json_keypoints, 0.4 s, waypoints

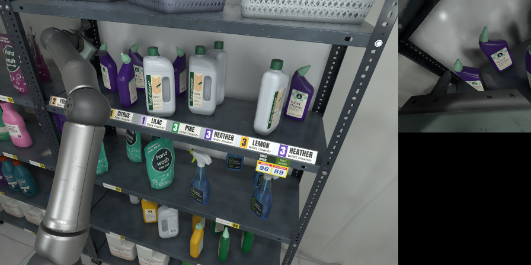R 678 312 982, 95 11 -31, -8 -84 -54, 62. Base. Camera -142 -403 1240, 80 26 -54, 33 -94 3
{"arm": {"points": [564.8, 299.4, 1018.7, 681.7, 346.6, 1004.4, 675.1, 277.8, 959.7]}, "base": [0.0, 0.0, 0.000]}

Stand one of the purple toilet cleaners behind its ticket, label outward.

{"arm": {"points": [586.0, 318.4, 1013.5, 700.2, 372.0, 1001.0, 697.8, 303.5, 955.5]}, "base": [0.0, 0.1, 0.000]}
